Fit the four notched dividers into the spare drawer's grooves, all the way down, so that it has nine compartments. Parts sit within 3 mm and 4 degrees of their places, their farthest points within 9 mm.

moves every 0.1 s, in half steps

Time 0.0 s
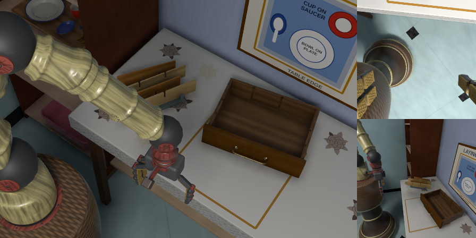C554 R495802405499600500588501453132e424657400

R498496498
B501495500
B504483500
B507468500
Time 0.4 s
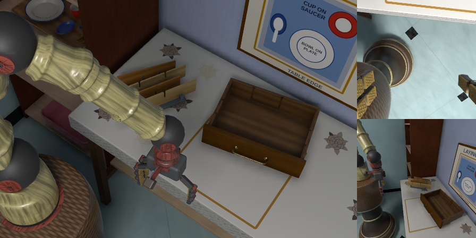C554 R498802404500600500588500453132e426657400

R508502498 B510454500
B512446500
B513445500
B512451500
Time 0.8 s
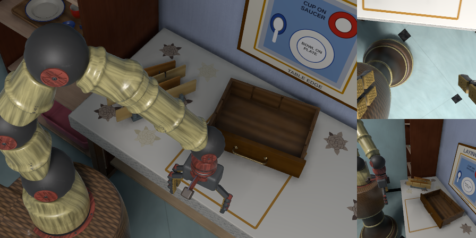C554 R522803398499600500588501453132e447657394

B509463500
B505478500
hold
hold
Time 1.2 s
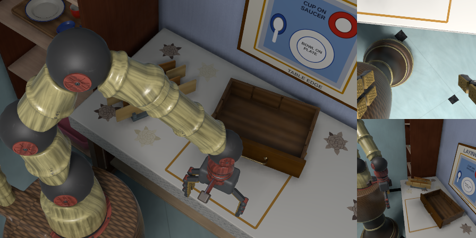C554 R528802396499600500588501453132e456657391

hold
hold
hold
hold
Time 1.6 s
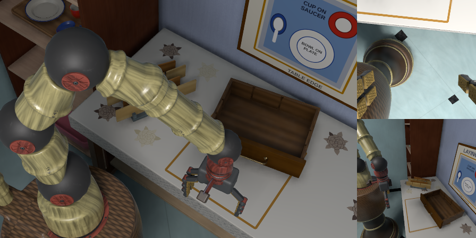C554 R528802396499600500588501453132e457657392

R498496498
hold
hold
hold
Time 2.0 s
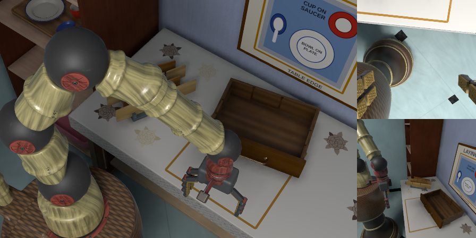C554 R528802396499600500588501453132e457657392

R503496512500502500460
R505496530498502500460
R509494560496504500460
R506496584496508500500
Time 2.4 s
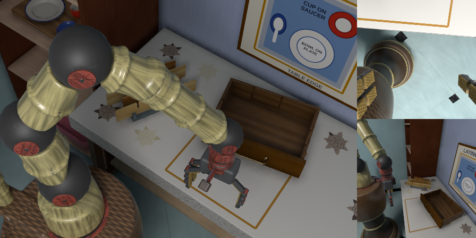C554 R530802405499600497587500450132e458657393

R496498600498510500500
R484502607502510500500
R473504607504512500460
R464506606504512500460
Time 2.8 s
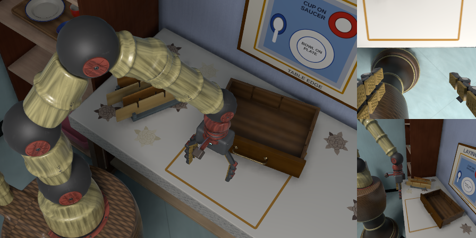C554 R527803427499600496582499443105e460658400

R462508604504512500460
R460508604504514500460
R458510604504514502460
R456510604504514502460
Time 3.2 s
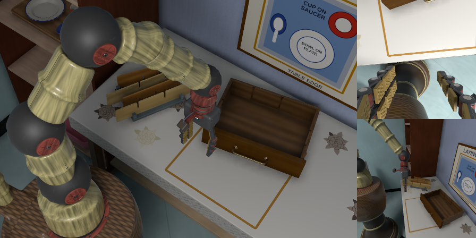C554 R519806448499600497577499436068e461659407

R456510602504514500468
R456510602506514500500
R456512600504516500500
R456512602504516500500
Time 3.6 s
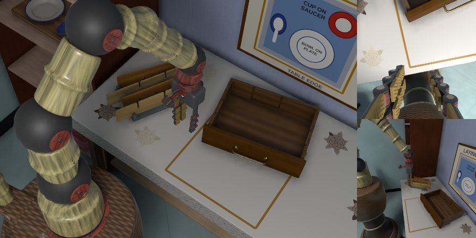C554 R512808467500600498570499429041e461662417

R454514600504516502500
R454514600504514502500
R456516600504514500500
R456518600504516500500
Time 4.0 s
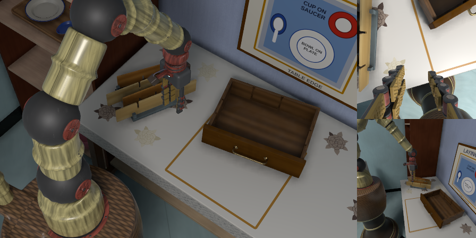C554 R501812490500600498561499421041e462666429

R456522598504516500500
R456526596502516502500
R458532594502514502500
R460540590504514500500
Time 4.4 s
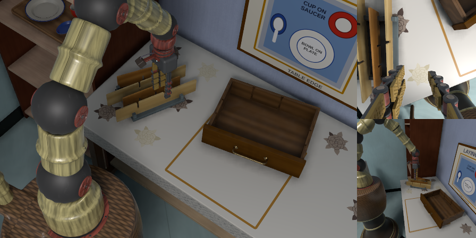C554 R492818511500600498552499415041e461672443

R465552580504512500500
R471562565504508500500
R482564543502506502500
R491560522
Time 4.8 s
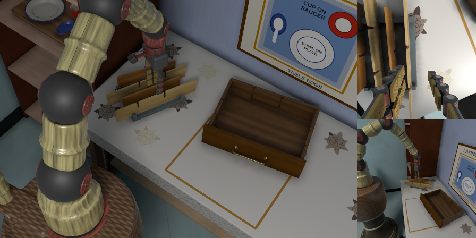C554 R487831523500600498547499412041e461682456

R498544508504502500500
R500528502
R500510498502500500500
hold
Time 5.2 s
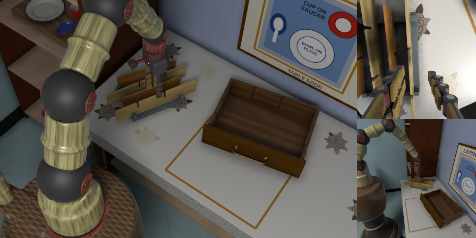C554 R486837524500600500547500412041e462687460

hold
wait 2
R502494496
hold
R502494496
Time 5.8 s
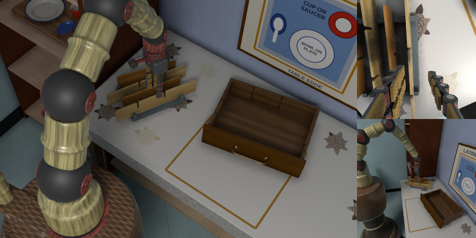C554 R487837524500600500547500412041e462687460

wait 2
R500500500500500500473
R500506504
R502516508
R503524512
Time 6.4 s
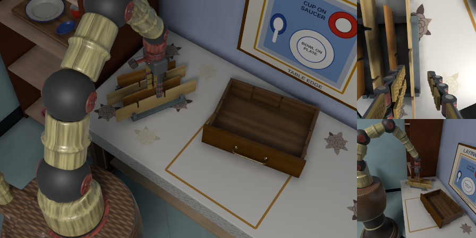C554 R487838525500600499547499412036e463688461

R503530514
R503530514
R502530508
R502530504
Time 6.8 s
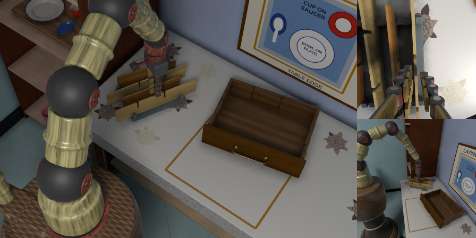C554 R487845528500600499547499412014e464694466

R502528500
R502526498
R502518498
R500512498
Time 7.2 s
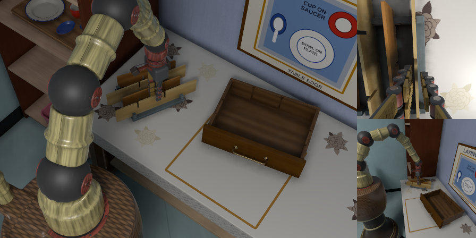C554 R487851528500600499547499412014e465698468

hold
hold
R502496496500500500486
hold
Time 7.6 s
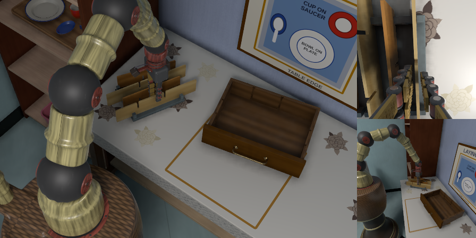C554 R487852528500600499547499412014e465698469

hold
hold
R500496498
hold
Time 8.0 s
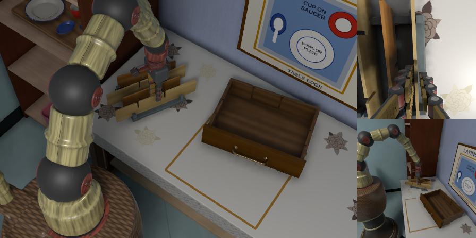C554 R487852528500600499547499412007e465698469

hold
hold
hold
hold
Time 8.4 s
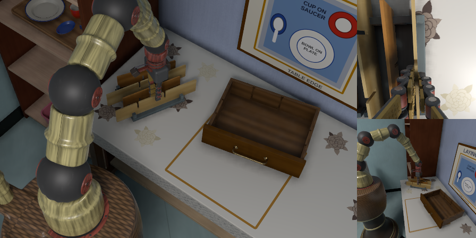C554 R487852528500600499547499412005e465698469

hold
hold
R500488498
R500476498
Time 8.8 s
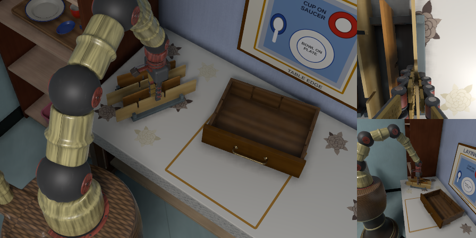C554 R487852528500600499547499412004e465698468

R502454498
R506434496502502500500
R516414489502504500500
R529404483500508500500
